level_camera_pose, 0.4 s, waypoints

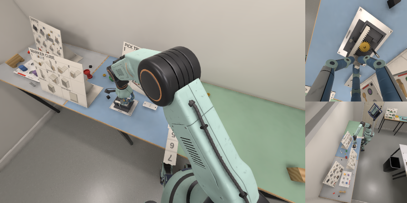R -163 626 384, -2 100 -2, 37 2 93, 10, tips 0 -13 146, 11 6 146, -11 6 146. Base. Head 5 59. Camera 706, 0 86 52, 100 0 0
R459656346498600498537502593010t500500500i500500500m500500500 B500500500 E500500

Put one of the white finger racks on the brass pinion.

R459657346498600498537502593000t500501499i498499499m502499499
